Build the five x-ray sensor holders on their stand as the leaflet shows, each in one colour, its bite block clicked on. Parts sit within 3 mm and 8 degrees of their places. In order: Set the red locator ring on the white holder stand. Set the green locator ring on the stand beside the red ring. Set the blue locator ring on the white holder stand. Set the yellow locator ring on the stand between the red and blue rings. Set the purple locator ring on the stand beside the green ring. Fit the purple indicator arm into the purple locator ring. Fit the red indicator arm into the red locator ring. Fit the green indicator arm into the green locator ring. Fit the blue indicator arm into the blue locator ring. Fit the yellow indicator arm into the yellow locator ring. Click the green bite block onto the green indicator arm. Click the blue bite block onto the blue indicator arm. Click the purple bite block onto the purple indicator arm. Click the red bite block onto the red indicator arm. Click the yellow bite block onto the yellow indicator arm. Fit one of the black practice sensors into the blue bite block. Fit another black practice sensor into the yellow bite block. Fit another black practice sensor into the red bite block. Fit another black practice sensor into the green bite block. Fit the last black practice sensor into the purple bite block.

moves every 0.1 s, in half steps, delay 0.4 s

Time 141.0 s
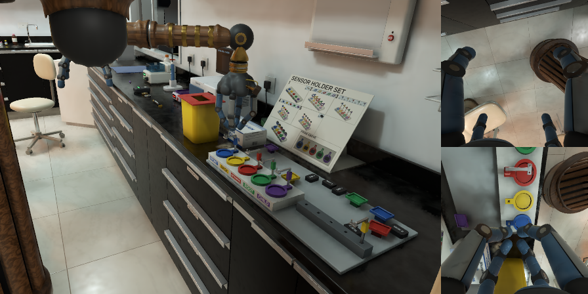C522 R519585503499600501403498525020t500480679i520500679m500520679r480500678e415516499 L380561544500600500590500456196t500610679i610500679m500390679r390500679e277479534

R550498406
R550502406499502498500
R552504407
R552506407
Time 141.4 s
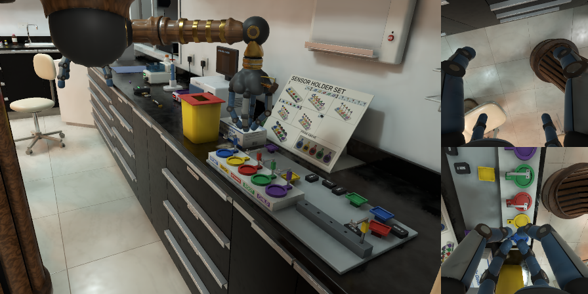C522 R529582486500600501403499525020t500480679i520500679m500520679r480500678e427515502 L380561544500600500590500456196t500610679i610500679m500390679r390500679e277479534

R552508407499500498500e583516500
R551508407e582522496
R551508407
R550508406499502498500
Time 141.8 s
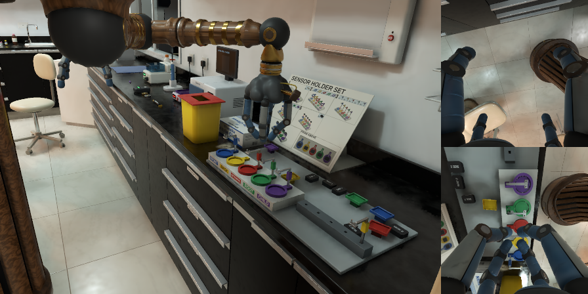C522 R541583463500600501403500526020t500480679i520500679m500520679r480500678e445516504 L380561544500600500590500456196t500610679i610500679m500390679r390500679e277479534

R550510406
R551510407501500497500
R551510407
R551510407499500498500
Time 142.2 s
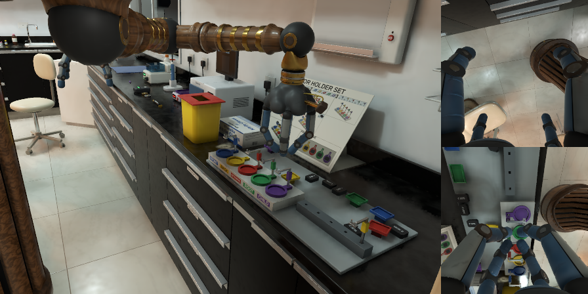C522 R551585445501600501403501526020t500480679i520500679m500520679r480500678e465519502 L380561544500600500590500456196t500610679i610500679m500390679r390500679e277479534

R551510407
R551510407498502496500e587516459
R551508407e586518453
R548506411
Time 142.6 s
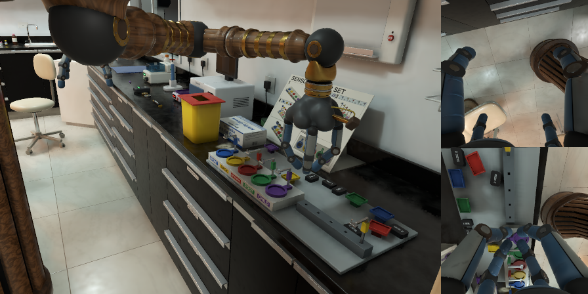C522 R564588422502600502403501526020t500480679i520500679m500520679r480500678e487520495 L380561544500600500590500456196t500610679i610500679m500390679r390500679e277479534

R543506420501500497500
R534506434
R525502452
R515500469
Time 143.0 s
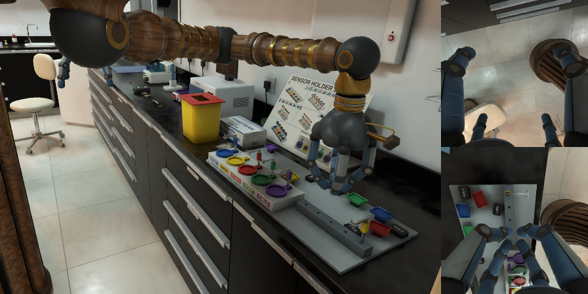C522 R575590403503600501404502527020t500480679i520500679m500520679r480500678e508522484 L380561543500600500590500456196t500610679i610500679m500390679r390500679e277480534

R507498482
hold
hold
hold
